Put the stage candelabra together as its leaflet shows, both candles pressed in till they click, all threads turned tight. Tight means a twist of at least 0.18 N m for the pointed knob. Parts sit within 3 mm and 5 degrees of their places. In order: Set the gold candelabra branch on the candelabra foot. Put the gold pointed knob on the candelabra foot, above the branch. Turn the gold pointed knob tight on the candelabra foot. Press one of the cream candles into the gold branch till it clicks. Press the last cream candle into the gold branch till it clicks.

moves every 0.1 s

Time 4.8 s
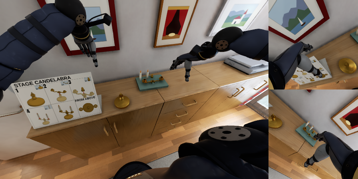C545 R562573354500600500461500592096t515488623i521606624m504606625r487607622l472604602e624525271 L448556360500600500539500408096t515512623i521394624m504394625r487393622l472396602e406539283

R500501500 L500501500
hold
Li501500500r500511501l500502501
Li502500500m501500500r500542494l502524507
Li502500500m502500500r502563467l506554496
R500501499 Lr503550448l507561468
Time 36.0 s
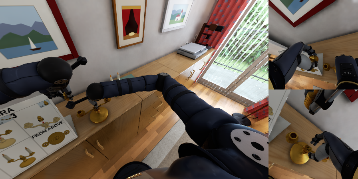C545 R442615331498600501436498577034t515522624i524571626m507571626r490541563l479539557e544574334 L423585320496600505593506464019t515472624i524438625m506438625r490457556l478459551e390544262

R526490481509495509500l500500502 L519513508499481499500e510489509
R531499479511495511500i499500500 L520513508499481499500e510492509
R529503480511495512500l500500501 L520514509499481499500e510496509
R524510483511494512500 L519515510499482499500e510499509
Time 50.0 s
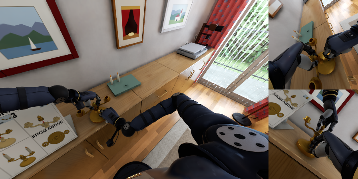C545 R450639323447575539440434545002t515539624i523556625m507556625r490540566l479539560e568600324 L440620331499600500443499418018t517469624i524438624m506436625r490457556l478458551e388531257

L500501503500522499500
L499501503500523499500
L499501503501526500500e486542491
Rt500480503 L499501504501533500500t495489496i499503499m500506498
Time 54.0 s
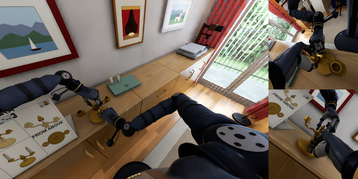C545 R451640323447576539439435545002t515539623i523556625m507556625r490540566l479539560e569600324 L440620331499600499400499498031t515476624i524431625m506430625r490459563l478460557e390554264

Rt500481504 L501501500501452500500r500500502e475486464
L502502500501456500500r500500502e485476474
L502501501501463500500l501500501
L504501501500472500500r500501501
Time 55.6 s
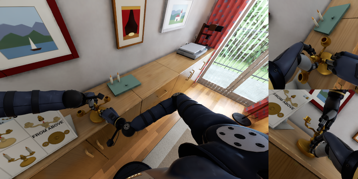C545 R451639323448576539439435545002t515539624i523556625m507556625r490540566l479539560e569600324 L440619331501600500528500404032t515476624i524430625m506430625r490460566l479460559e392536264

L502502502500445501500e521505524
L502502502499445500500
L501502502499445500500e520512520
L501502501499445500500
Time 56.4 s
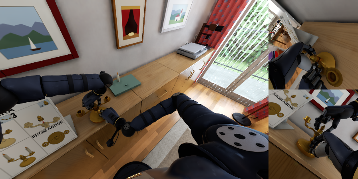C545 R451639323447576539440435545001t515539624i523556625m507556625r490540566l479539560e569600324 L440619331500600501596500530032t515476624i524430625m506430625r490460566l479460559e417546285

hold
hold
hold
L501502501
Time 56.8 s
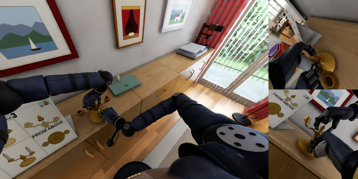C545 R451639323447576539439435545002t515539624i523556625m507556625r490540566l479539560e569600324 L440619331500600500593500537032t515476624i524430625m506430625r490460566l479460559e418547286

L501502501500500500500
L500503502
hold
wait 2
Lt500496501i500504501m500505500
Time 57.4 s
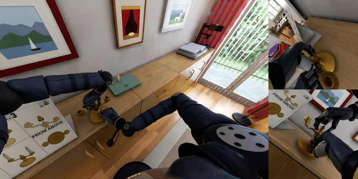C545 R451639323447576539439435545002t515539624i523556625m507556625r490540566l479539560e569600324 L439620331500600500593500537032t515476624i524430625m506430625r490460566l479460559e418547286

hold
L501502501500501500500t500495500i500505500m500505500
Rt500481504 L501502501500503500500i499502499m500501499
L501502501500507500500t500491497i499504498m500503498r500500498l500500499
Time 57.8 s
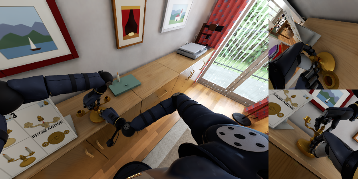C545 R451639323447576539439435545001t515539624i523556625m507556625r490540566l479539560e569600324 L440620331500600501594500534023t516473625i524435625m506435625r490460566l479460559e418547286

L501501501500513500500t501486496i499506499m500505498r500500497l500500497
L500501501500524500500t500488497i500504499m500504499r500500497e478491487
Rt500480503 L499501501500535500500t500486496i499506499m500506498r500500497l501500498
L499501501500545500500i499505498r500500497l501499498
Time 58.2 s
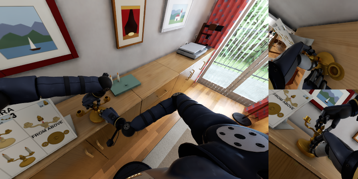C545 R450639323447576539440435545001t515540624i523556625m507556625r490540566l479539560e568600324 L440620331500600501600500493019t516471624i523438625m506436624r490460562l479460556e414543283

L499501501500552500500t500483495i499506498m500507498r500500497l501499498e460485471
L499501501500555501500t500484495r500500497l500500498
L499501501500555501500t500485495i500504499m500505498r500499497l500500498
L499501501500555500500t500486496m500504498l500500498e452495455
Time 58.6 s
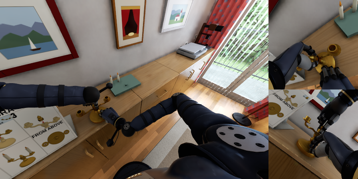C545 R450639323447576539440435545001t515539624i523556625m507556625r490540566l479539560e568600324 L440620331500600500564500424019t517471624i524438624m506437624r490459558l479460553e402538274

Rt499480503 L499501501500555500500t499487497m500504499r500499498l500499498
L499501501500554500500i499503499e458498452
L499502501500552500500t498488497m500504499r499499499l500499499
L499502502500541500500t498489497r499499499e478495469
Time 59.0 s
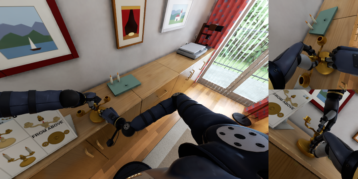C545 R451639323447576539439435545002t515539624i523556625m507556625r490540566l479539560e569600324 L440620331499600499493499400019t517471624i523437625m506437625r490459557l478459551e390535261

L499502502500528499500t498491497m500504498e488493480
L501503501500522499500i500503500m500503499r500499499e496487488
L502504500499521499500t497492498
L502503500499520499500t497490498r500499499e497494492
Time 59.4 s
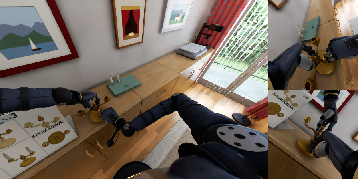C545 R451639323447576539439435545002t515539624i523556625m507556625r490540566l479539560e569600324 L440620331500600499460499408019t516471624i524437625m506436625r490458556l478458551e390529258

L502502501500519499500t498491498m500504499e488512489
Rt500480504 L502502502501520500500i499503499
L502502502501520500500t498493498i499502499m500503499
L501502503501521500500t498494498m500502499r500500501
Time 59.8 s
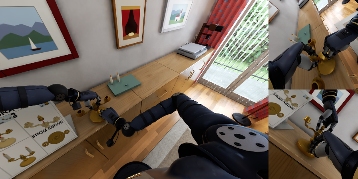C545 R451639323447576539440435545002t515539624i523556625m507556625r490540566l479539560e569600324 L440620331500600500434500425020t516471624i523437625m506436625r490457556l478458551e388532257

L500502503500522500500i500501499l500500501
L499501503500526500500e486543492
L500501503500534499500t497491498i500503499m500503499
L500501503500542499500t497488497i499506499m499506498
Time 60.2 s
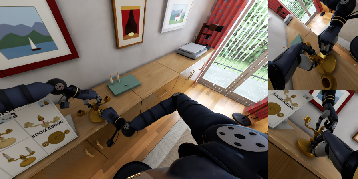C545 R451639323447576539439435545002t515539624i523556625m507556625r490540566l479539560e569600324 L439620332499600501408500460019t515470624i524435625m507437625r490457557l478458552e385546257

L501502502499548499500t499487497i499508499l501500499e512533520
L502501501499553500500i498509498r500500499
L502501501499555500500t500491498i499508498m500505498l500500499
L501502501499555500500t500493498i499506498m500504499r500499499e535515535
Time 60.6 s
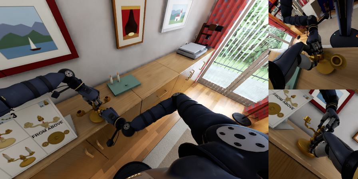C545 R451639323447576539439435545002t515539624i523556625m507556625r490540566l479539560e569600324 L440620331500600501407499536018t515469624i524435626m506437625r490458556l478458551e394555269

L501502501499555500500t500495498i499505498m500502499
L501501500499556500500t501496499i499505499e540505530
L501501500499556500500t501497499i499505499r500501501l501500501
L500501500499555501500t501495499i499507498e533498520
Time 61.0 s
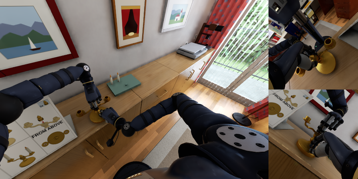C545 R451639323447576539440435545002t515539624i523556625m507556625r490540566l479539560e569600324 L440620331501600501463500593019t515470624i524435626m506437625r490457556l478458551e411556283

L500502500500555502500t501494499r500500501
L500501501500553501500r500499500
L499501501499534501500t502492498m501503499
L499501501499513501500i499507498r500500499l500500499
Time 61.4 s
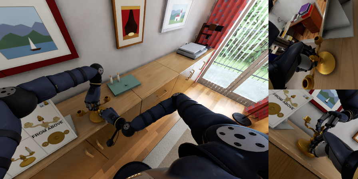C545 R450639323447576539440434545001t515539624i523556625m507556625r490540566l479539560e568600324 L440620331500600500523500597019t514470624i524436625m506437625r490457557l478458552e420554287

Rt499480503 Lm500503499
Lt503492498
Lt502494499i499505499
L499502501501497500500t501498500i500502500m500501500e491500497
L499502501501493500500t500501500i500499500m501499500e491499497
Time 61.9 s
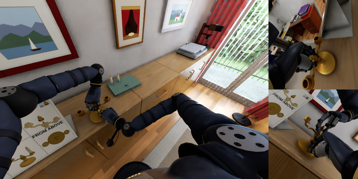C545 R450640323447576539440435545002t515539624i523556625m507556625r490540566l479539560e569600324 L440620331500600500522500598020t514471624i524435626m506436625r490457556l478458551e421554288

L499502501500476500500t500502500i500498500m501498500
L500502501500456500500t501503500i500497500m500497500
L500503501500446499500t501504500i500496500m500496500e470512485
L500502501500444499500
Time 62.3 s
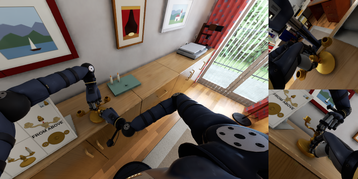C545 R451639323447576539439435545001t515539624i523556625m507556625r490540566l479539560e569600324 L440620331500600500461500592028t514475624i524431625m506432625r490457556l478458551e416556285

L500502500500444499500
L501502500500444499500m500499500r500501502l500501502e454505468
L501501500500444499500m500499500r500501504l501502505
L501500500501444499500l500501504e454499458
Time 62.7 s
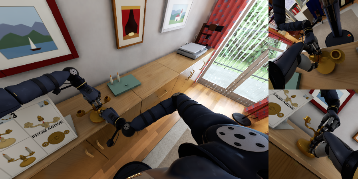C545 R451639323447576539439435545001t515539624i523556625m507556625r490540566l479539560e569600324 L440620331499600500406499535031t514476624i524430625m506430625r490458559l479460554e399556274

L501501500501444499500t501501500r500501506
L501500501500444499500l500500502e465493457
L502500501500448499500r500501505
L502500501500453499500i500499500r500500502e481482470
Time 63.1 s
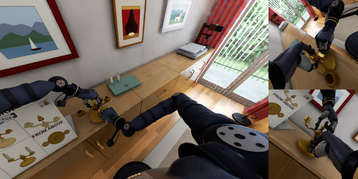C545 R451639323447576539439435545002t514539624i523556625m507556625r490540566l479539560e569600324 L440620331499600500409500460032t515477624i524430625m507430625r490459565l478460557e386550259

L503501501500460499500r500500502l500500502
L504500501500470499500
L505501501500477500500
L505502501500480500500l501501502e502482496
